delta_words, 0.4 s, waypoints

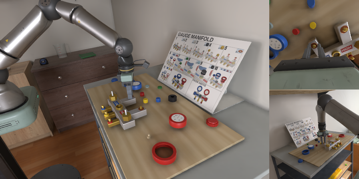R -62 383 683, 0 100 0, -3 0 -100, 23. Camera 439, -5 46 88, 99 11 0

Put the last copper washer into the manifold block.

R down 4 tipaway 0 open 11
